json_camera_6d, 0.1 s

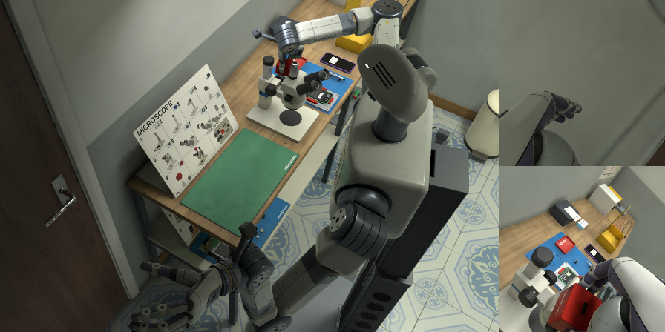R 124 -360 1672, -5 61 79, 32 -74 59, 44, tips 15 17 124, 23 76 125, 6 76 125, -10 43 56, -22 41 51. L -177 210 790, -98 -13 -17, -7 -53 84, 96, tips 15 12 123, 21 -106 124, 4 -106 125, -13 -107 122, -28 -104 102. Base. Camera 2241, 4 -61 -79
{"right": {"position": [0.124, -0.360, 1.672], "rotation": [-0.947, -0.282, 0.151, 0.315, -0.744, 0.589], "gripper": 0.044, "thumb": [0.015, 0.017, 0.124], "index": [0.023, 0.076, 0.125], "middle": [0.006, 0.076, 0.125], "ring": [-0.010, 0.043, 0.056], "little": [-0.022, 0.041, 0.051]}, "left": {"position": [-0.177, 0.210, 0.790], "rotation": [0.198, -0.836, -0.512, -0.073, -0.533, 0.843], "gripper": 0.096, "thumb": [0.015, 0.012, 0.123], "index": [0.021, -0.106, 0.124], "middle": [0.004, -0.106, 0.125], "ring": [-0.013, -0.107, 0.122], "little": [-0.028, -0.104, 0.102]}, "base": [0.000, 0.000, 0.000]}

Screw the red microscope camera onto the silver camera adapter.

{"right": {"position": [0.156, -0.397, 1.679], "rotation": [-0.893, -0.385, 0.234, 0.448, -0.699, 0.558], "gripper": 0.029, "thumb": [0.018, 0.048, 0.116], "index": [0.022, 0.060, 0.122], "middle": [0.005, 0.061, 0.121], "ring": [-0.010, 0.043, 0.056], "little": [-0.021, 0.041, 0.052]}, "left": {"position": [-0.177, 0.211, 0.790], "rotation": [0.198, -0.836, -0.512, -0.073, -0.534, 0.843], "gripper": 0.096, "thumb": [0.015, 0.012, 0.123], "index": [0.021, -0.106, 0.124], "middle": [0.004, -0.106, 0.125], "ring": [-0.013, -0.107, 0.122], "little": [-0.028, -0.104, 0.102]}, "base": [0.000, 0.000, 0.000]}
